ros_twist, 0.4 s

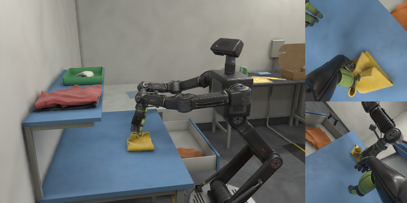R 551 -168 903, 19 20 -96, -4 98 20, 57, tips 15 11 125, 21 83 125, 4 83 125, -13 83 121, -28 86 109. L 596 68 876, 15 74 -65, -10 67 74, 5, tips 16 -40 123, 21 -59 125, 4 -60 125, -13 -55 121, -28 -57 109. Base. Camera 725 1529 1574, -13 -94 -31, -99 15 -1

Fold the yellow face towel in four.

right_twist: {linear: {x: 0.000, y: 0.000, z: 0.000}, angular: {x: 0.00, y: 0.00, z: 0.00}}
right_gripper: {position: 0.057}
right_thumb: {thumb_x: 0.000, thumb_y: 0.000, thumb_z: 0.000}
right_index: {index_x: 0.000, index_y: 0.000, index_z: 0.000}
right_middle: {middle_x: 0.000, middle_y: 0.000, middle_z: 0.000}
right_ring: {ring_x: 0.000, ring_y: 0.000, ring_z: 0.000}
right_little: {little_x: 0.000, little_y: 0.000, little_z: 0.000}
left_twist: {linear: {x: -0.002, y: -0.026, z: -0.034}, angular: {x: 0.05, y: 0.00, z: 0.00}}
left_gripper: {position: 0.000}
left_thumb: {thumb_x: 0.000, thumb_y: 0.000, thumb_z: 0.000}
left_index: {index_x: 0.000, index_y: 0.000, index_z: 0.000}
left_middle: {middle_x: 0.000, middle_y: 0.000, middle_z: 0.000}
left_ring: {ring_x: 0.000, ring_y: 0.000, ring_z: 0.000}
left_little: {little_x: 0.000, little_y: 0.000, little_z: 0.000}
cmd_vel: {linear: {x: 0.000, y: 0.000}, angular: {z: 0.000}}
